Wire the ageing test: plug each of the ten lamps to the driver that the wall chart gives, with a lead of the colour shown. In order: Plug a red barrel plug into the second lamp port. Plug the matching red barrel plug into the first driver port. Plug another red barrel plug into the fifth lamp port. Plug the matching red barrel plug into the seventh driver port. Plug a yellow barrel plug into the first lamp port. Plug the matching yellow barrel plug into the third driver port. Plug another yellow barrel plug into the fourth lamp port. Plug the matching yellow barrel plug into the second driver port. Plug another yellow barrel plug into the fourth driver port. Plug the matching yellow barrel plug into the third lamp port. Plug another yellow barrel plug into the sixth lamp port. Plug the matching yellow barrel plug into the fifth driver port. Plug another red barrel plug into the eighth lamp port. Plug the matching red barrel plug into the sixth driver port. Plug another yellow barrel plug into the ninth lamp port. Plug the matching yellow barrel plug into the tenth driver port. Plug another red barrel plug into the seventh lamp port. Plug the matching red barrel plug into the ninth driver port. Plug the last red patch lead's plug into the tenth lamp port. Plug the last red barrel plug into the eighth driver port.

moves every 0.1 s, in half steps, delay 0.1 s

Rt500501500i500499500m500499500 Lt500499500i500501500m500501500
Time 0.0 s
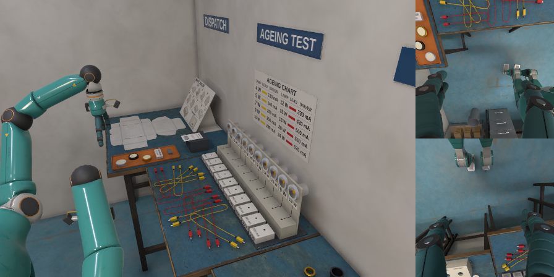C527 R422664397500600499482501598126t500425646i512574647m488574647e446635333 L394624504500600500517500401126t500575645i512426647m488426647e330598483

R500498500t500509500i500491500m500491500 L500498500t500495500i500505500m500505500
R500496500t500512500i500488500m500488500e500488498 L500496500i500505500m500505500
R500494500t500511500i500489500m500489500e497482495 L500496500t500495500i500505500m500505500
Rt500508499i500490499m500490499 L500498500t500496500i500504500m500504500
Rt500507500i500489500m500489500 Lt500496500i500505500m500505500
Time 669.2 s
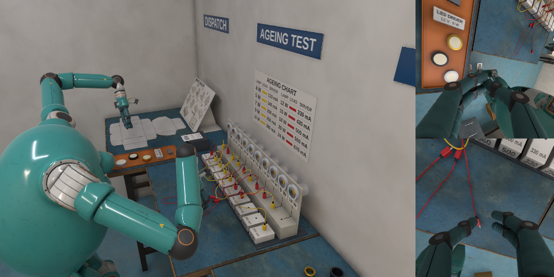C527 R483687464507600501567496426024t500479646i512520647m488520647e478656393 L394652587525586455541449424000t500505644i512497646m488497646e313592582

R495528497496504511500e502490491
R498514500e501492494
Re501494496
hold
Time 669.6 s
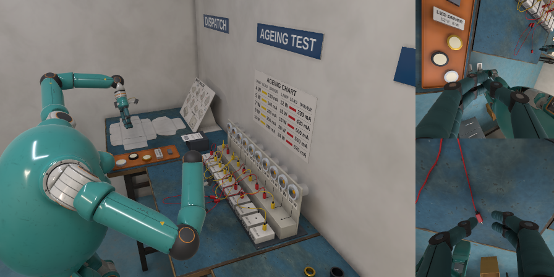C527 R481693462496600497564500423024t500479646i512520647m488520647e478654392 L394652587525586455541449424000t500505644i512497646m488497646e313592582

hold
R500500500
R498504500500494500500
R492512500500484500500e505486495
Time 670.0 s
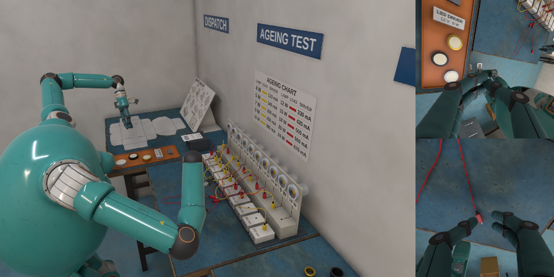C527 R481693462496600497564500423024t500479646i512520647m488520647e479654391 L394652587525586455541449424000t500505644i512497646m488497646e313592582

R486522501500470500500e510470490
R478530502500454500500e511468492
R474536501500448500500e504488497
R478540500500452500500e498506500
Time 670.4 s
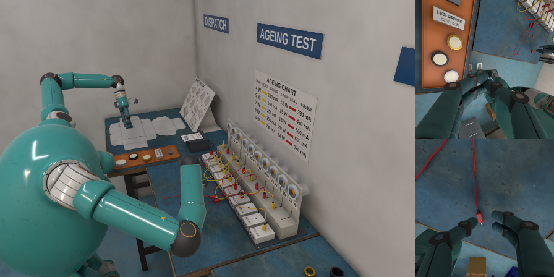C527 R478698462497600496579500439024t500479646i512520647m488520647e480649390 L394652587525586455541449424000t500505644i512497646m488497646e313592582

R484536501500464500500
R492528502500482500500
R498522500
R500518500
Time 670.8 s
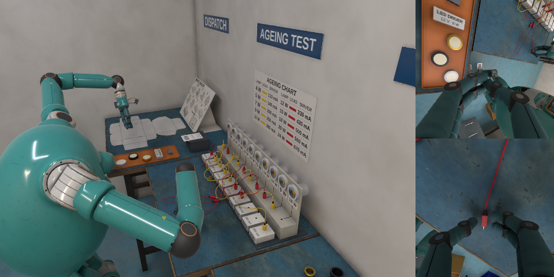C527 R475705462498600496592500461024t500479646i512520647m488520647e480651390 L394652587525586455541449424000t500505644i512497646m488497646e313592582

R500514500
R500512500
hold
R500512500
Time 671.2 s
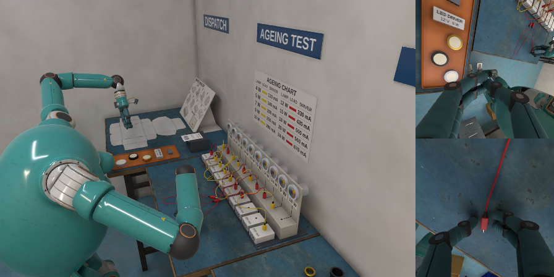C527 R475707462498600496592500462024t500479645i512520646m488520647e479652390 L394652587525586455541449424000t500505644i512497646m488497646e313592582

hold
Ri500500501
hold
Rt500507500i500494501m500493500
R500510500t500501500i500500501m500499500
Rt500506498i500496499m500496499
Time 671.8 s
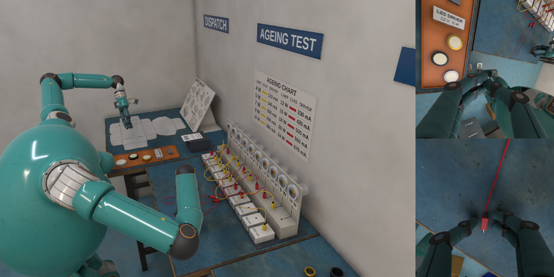C527 R475707462498600496592500462021t500481646i512519646m488517647e479652390 L394652587525586455541449424000t500505644i512497646m488497646e313592582

R498508500t500511496i500491497m500492497
R498506500t500512496i500490497m500491497
hold
Rt500506498m500495498
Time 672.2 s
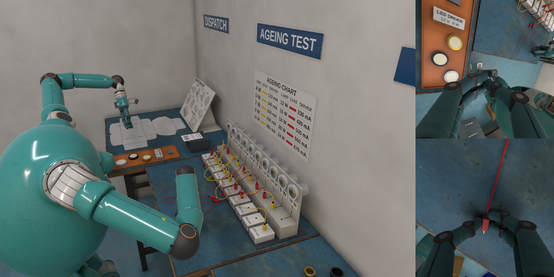C527 R475708462498600496592500462007t500489643i512514644m488512645e479652390 L394652587525586455541449424000t500505644i512497646m488497646e313592582

Rm500494498
R498500500
R498496500i500495499
R500490500500500500500
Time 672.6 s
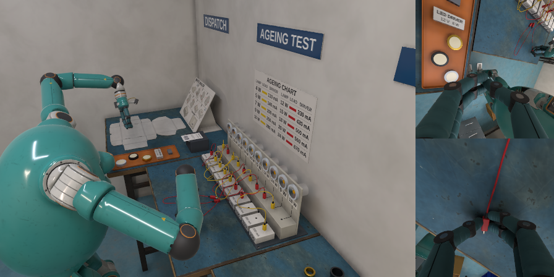C527 R475708462498600496592500462007t500489643i512513644m488512645e479652390 L394652587525586455541449424000t500505644i512497646m488497646e313592582

R500484500
R500482498t500506498i500495499
R503484493500496500500
R506480487500488500500
